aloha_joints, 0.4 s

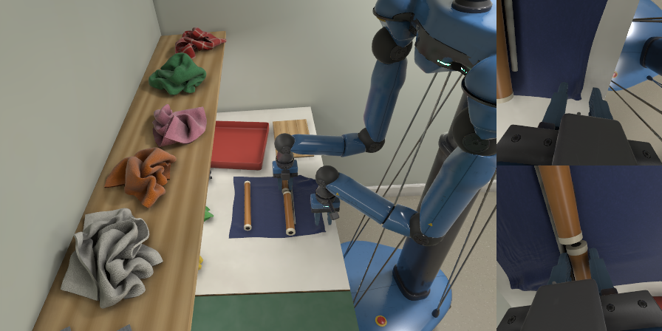R joints 5 -5 106 0 -101 -86, 406 -244 790, 0 0 -100, 99 -16 0, 30. L joints -47 -2 104 0 -102 -52, 313 -39 796, 0 0 -100, -99 17 0, 34. Torso joints 689. Base. Camera 630 750 1855, -6 -73 -68, -98 16 -8
[-0.825, -0.029, 1.812, 0.006, -1.782, -0.914, 0.37, 0.087, -0.080, 1.846, -0.001, -1.764, -1.495, 0.32, 0.689, 0.000, 0.000, 0.000]

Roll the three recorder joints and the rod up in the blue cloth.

[-0.824, -0.029, 1.812, 0.006, -1.782, -0.915, 0.37, 0.076, -0.094, 1.856, -0.001, -1.759, -1.484, 0.25, 0.689, 0.000, 0.000, 0.000]
